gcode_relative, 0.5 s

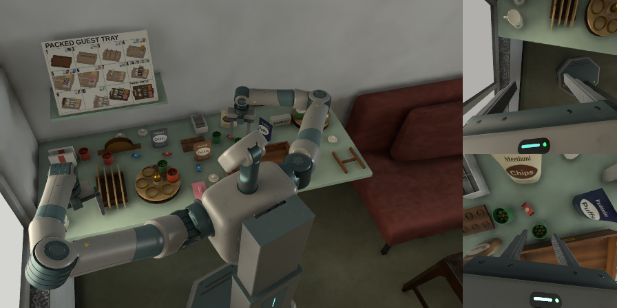R 568 -328 85, 0 0 -100, -61 -79 0, 66. L 345 494 290, 0 0 -100, 0 -100 0, 128. Base. Camera -576 509 1558, 54 -38 -75, -54 -84 4

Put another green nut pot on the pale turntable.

T1 G91 G1 X-0.1 Y0.9 Z-1.5
